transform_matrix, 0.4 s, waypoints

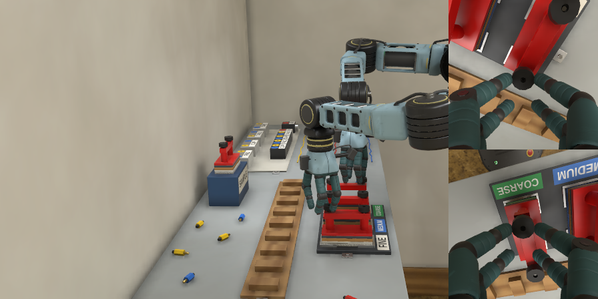R 371 15 106, 0 0 -100, 23 97 0, 24, tips 18 -20 131, 19 20 131, -19 20 131, -19 -19 131. L 449 248 106, 0 0 -100, -46 89 0, 23, tips 19 19 131, 19 -20 132, -19 -19 131, -19 18 131. Base. Camera 387 1659 596, 19 -95 -24, -98 -18 -6
right matrix: -0.973 0.230 0.003 0.371 0.230 0.973 0.002 0.015 -0.002 0.002 -1.000 0.106; gripper: 0.024; thumb: 0.018 -0.020 0.131; index: 0.019 0.020 0.131; middle: -0.019 0.020 0.131; ring: -0.019 -0.019 0.131
left matrix: -0.890 -0.456 -0.002 0.449 -0.456 0.890 0.000 0.248 0.002 0.001 -1.000 0.106; gripper: 0.023; thumb: 0.019 0.019 0.131; index: 0.019 -0.020 0.132; middle: -0.019 -0.019 0.131; ring: -0.019 0.018 0.131
base: 0.000 0.000 0.000

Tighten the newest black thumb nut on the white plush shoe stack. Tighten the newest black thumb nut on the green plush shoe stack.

right matrix: -0.739 0.674 0.002 0.365 0.674 0.739 -0.001 0.007 -0.002 0.000 -1.000 0.105; gripper: 0.004; thumb: 0.018 0.008 0.117; index: 0.019 -0.019 0.107; middle: -0.019 -0.019 0.109; ring: -0.019 0.019 0.108
left matrix: -1.000 0.030 -0.003 0.450 0.030 1.000 0.003 0.238 0.003 0.003 -1.000 0.105; gripper: 0.004; thumb: 0.019 0.003 0.124; index: 0.019 0.007 0.120; middle: -0.019 0.004 0.121; ring: -0.019 -0.004 0.121
